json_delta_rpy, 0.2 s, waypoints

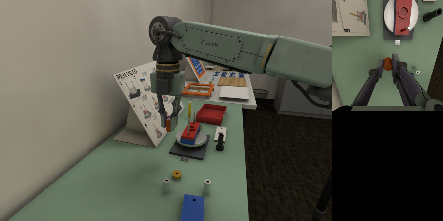R 802 53 948, 0 0 -100, -97 25 0, 18. Camera 761 541 1186, 9 -92 -38, -100 -9 -2

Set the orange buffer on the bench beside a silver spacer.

{"arm": {"position": {"x": 23.5, "y": 34.4, "z": -35.5}, "rotation": {"roll": 0.1, "pitch": -0.5, "yaw": 0.0}, "grip": 0.00}}
